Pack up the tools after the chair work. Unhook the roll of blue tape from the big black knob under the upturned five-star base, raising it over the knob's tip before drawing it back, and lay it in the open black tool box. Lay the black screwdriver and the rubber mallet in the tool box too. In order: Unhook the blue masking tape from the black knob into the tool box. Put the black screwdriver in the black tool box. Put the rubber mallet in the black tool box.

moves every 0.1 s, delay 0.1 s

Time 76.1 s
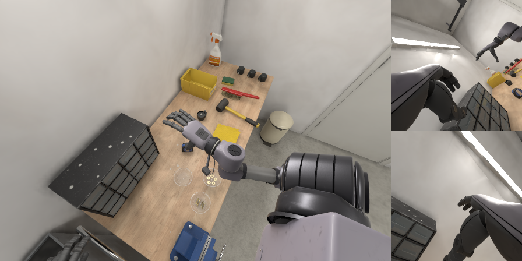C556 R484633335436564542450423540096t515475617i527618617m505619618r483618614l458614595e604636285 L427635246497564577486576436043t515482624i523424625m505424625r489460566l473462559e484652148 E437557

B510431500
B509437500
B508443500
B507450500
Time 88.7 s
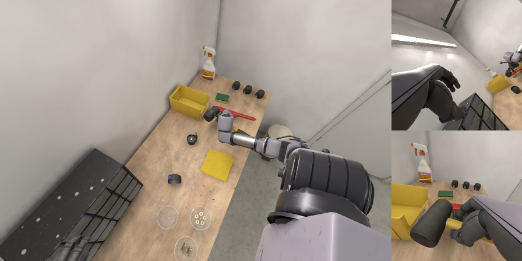C556 R536699405466588532567499574009t515535623i522563625m505556624r488543556l472540551e591633316 L427635246497564577486576436043t515482624i523424625m505424625r489460566l473462559e485652152 E437557

R455465474489488502500
R451466471488486502500t505528488m500489495
R450464469488483503500
R451463467488481503500
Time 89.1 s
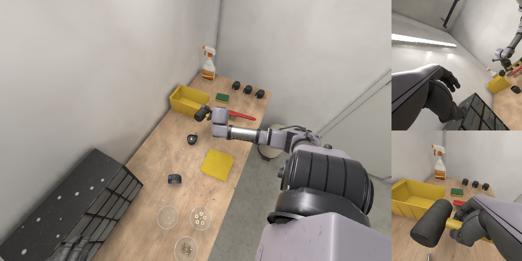C556 R522687396461590517557510581009t515535624i522563625m505556624r488543556l472540551e593626322 L427635246497564577486576436043t515482624i523424625m505424625r489460566l473462559e485652152 E437557

R453463466488480504500t504527488i498480492m500490495
R454462464489479504500
R457462464490478504500t504526489m500491495
R459461461491477505500
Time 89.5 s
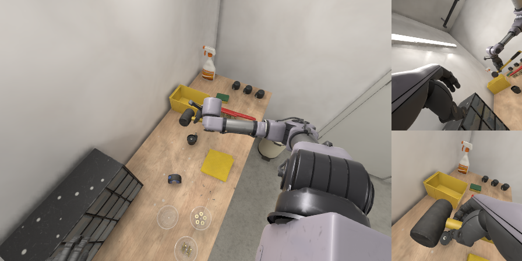C556 R500671379456589488531527591009t515535623i522563625m505556624r488543556l472540550e590622329 L427635246497564577486576436043t515482624i523424625m505424625r489460566l473462559e485652152 E437557

R462459461492477506500
R464457459493476506500
R465456459494475507500
R467456458494475508500
